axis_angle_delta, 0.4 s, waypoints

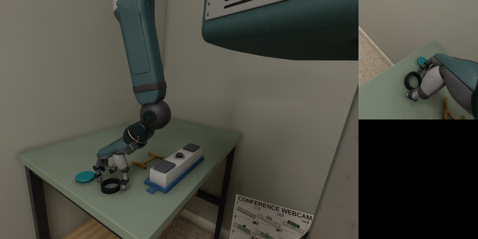R 350 283 820, -4 5 -100, 80 60 0, 43, tips 15 7 124, 15 87 126, 6 43 75. Base. Camera -107 387 1133, 79 -55 -26, -55 -83 8

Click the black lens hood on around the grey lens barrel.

position: 0.0 -0.1 -0.3; rotation: -0.24 -0.19 -0.95 0.7; gripper: 3.5; thumb: 0.0 0.6 0.1; index: 0.0 -0.8 0.0; middle: 0.0 0.0 0.0
base: 0.0 0.0 0.1
